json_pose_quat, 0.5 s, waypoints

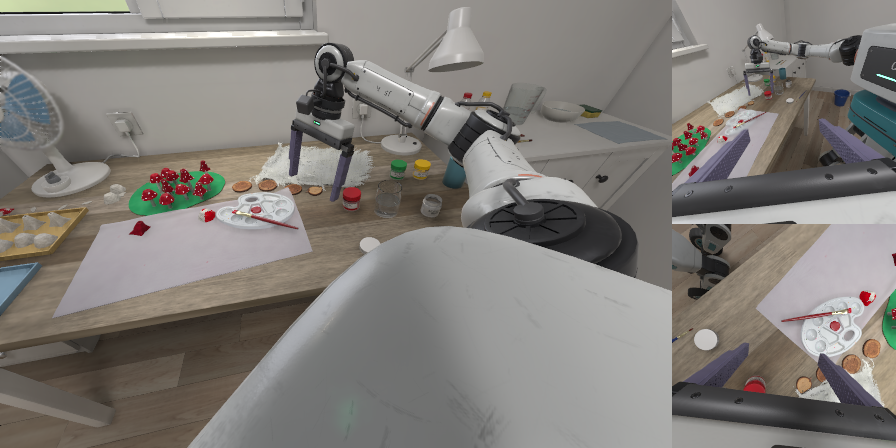R 451 -474 125, 14 17 -98, 99 -8 13, 128. L 467 36 300, -26 -85 -45, -96 28 2, 128. Camera 116 -69 467, 40 -61 -68, -83 -55 0
{"right": {"position": [0.451, -0.474, 0.125], "rotation": [0.015, -0.727, -0.677, -0.111], "gripper": 0.128}, "left": {"position": [0.467, 0.036, 0.300], "rotation": [0.425, 0.514, -0.679, 0.307], "gripper": 0.128}}

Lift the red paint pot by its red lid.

{"right": {"position": [0.399, -0.580, 0.107], "rotation": [0.000, -0.895, -0.445, 0.001]}}
